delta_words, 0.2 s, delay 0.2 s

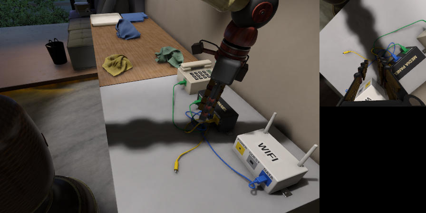R 139 344 411, -16 99 5, 38 2 93, 30. Camera 1175, 1 63 78, 100 -1 0

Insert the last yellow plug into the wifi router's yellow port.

R left 19 up 8 near 23 tipnear 3 cw 17 tipleft 5
